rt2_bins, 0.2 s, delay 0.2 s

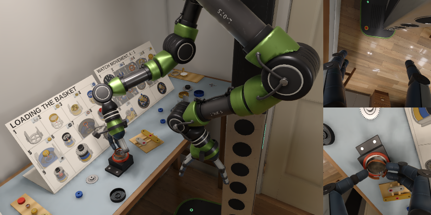R 327 188 916, 0 0 -100, 82 -57 0, 34, tips 0 -26 129, 12 25 131, -12 26 131. L -15 223 934, 2 -1 -100, -100 -4 -2, 126, tips 0 75 145, 12 -74 147, -12 -74 147. Base. Camera -200 901 1649, 36 -77 -53, -92 -38 -7

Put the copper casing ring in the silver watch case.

0 128 128 125 128 128 128 217 128 128 128 128 128 128 128 128 128 128 128 128 128 128 128 0 128 128 128 128 128 128 128 128 128 128 128 128
